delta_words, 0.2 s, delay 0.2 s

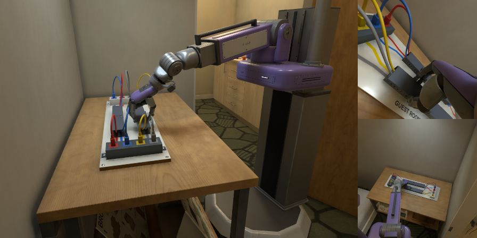R -144 310 851, -6 98 17, -97 -2 -24, 38, tips 15 18 122, 24 71 123, 7 71 123, -8 28 65, -17 31 57. Base. Camera 349, 0 35 94, 100 0 0

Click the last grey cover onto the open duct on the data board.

R down 6 away 1 tipnear 8 tipright 2 close 15t503528491i499485497m498484494r500501498l501500501 B500500500
